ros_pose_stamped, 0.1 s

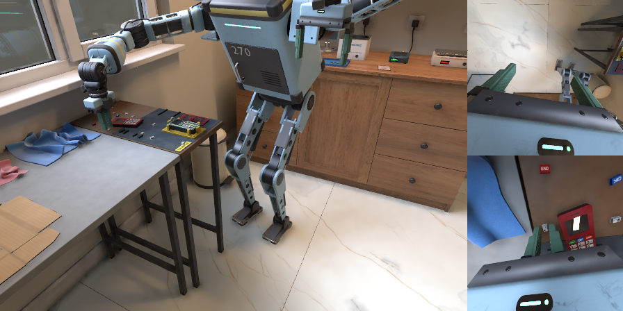R 616 -317 783, 0 0 -100, -95 -33 0, 17. L 365 415 1094, 0 0 -100, 0 -100 0, 110. Base. Camera 1106 766 1288, -64 -56 -52, -65 76 -3
right_pose: {position: {x: 0.6156, y: -0.3175, z: 0.7832}, orientation: {x: 0.814, y: -0.581, z: -0.001, w: 0.001}}
right_gripper: {position: 0.0172}
left_pose: {position: {x: 0.3654, y: 0.4152, z: 1.0935}, orientation: {x: -1.000, y: 0.000, z: 0.000, w: 0.001}}
left_gripper: {position: 0.1100}
base: {forward: 0.0000, left: 0.0000, turn_left: 0.000}

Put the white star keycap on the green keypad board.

right_pose: {position: {x: 0.6153, y: -0.3172, z: 0.7769}, orientation: {x: 0.814, y: -0.581, z: -0.001, w: 0.001}}
left_pose: {position: {x: 0.3654, y: 0.4150, z: 1.0936}, orientation: {x: -1.000, y: 0.000, z: 0.000, w: 0.001}}
base: {forward: -0.0001, left: 0.0000, turn_left: 0.000}
